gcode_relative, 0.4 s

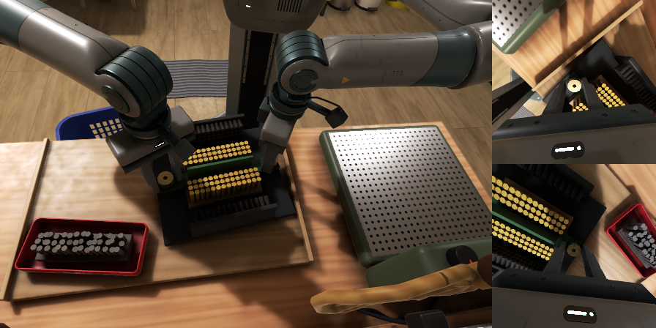R 612 -214 68, 0 0 -100, 63 -78 0, 41. L 540 5 67, 0 0 -100, 94 -34 0, 41. Base. Camera 886 -91 590, -53 7 -85, -3 99 10

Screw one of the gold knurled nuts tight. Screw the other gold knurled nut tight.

T1 G91 G1 X0.1 Y0.1 Z0.0 A-0.3 B0.4 C0.0 S0.7
T2 G91 G1 X0.7 Y0.3 Z0.2 A0.0 B0.0 C0.0 S0.7
